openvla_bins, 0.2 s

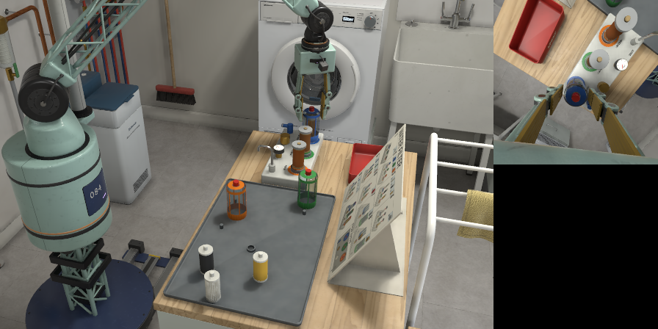R 225 -180 1863, 2 83 55, -99 10 -11, 68. Base. Camera 1035, -2 -83 -55

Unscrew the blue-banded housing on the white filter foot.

128 128 128 128 148 142 70 128 128 128
